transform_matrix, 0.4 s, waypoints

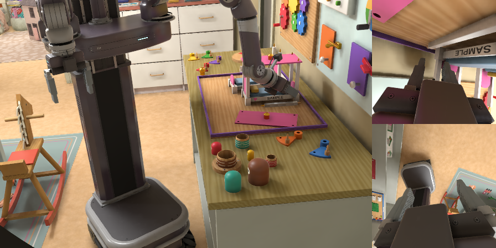R 323 -258 253, 0 0 -100, 0 -100 0, 94. L 419 547 65, 5 81 -59, -100 6 0, 38. Base. Camera 1413 -531 667, -77 46 -45, 54 84 -7
right matrix: 1.000 0.000 -0.002 0.323 0.000 -1.000 0.000 -0.258 -0.002 0.000 -1.000 0.253; gripper: 0.094
left matrix: -0.041 -0.998 0.050 0.419 -0.587 0.065 0.807 0.547 -0.809 0.004 -0.588 0.065; gripper: 0.038
base: 0.000 0.000 0.000

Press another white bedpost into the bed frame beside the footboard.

right matrix: 1.000 0.000 -0.001 0.323 0.000 -1.000 0.000 -0.257 -0.001 0.000 -1.000 0.253
left matrix: -0.042 -0.998 0.050 0.418 -0.587 0.065 0.807 0.547 -0.809 0.005 -0.588 0.060; gripper: 0.039
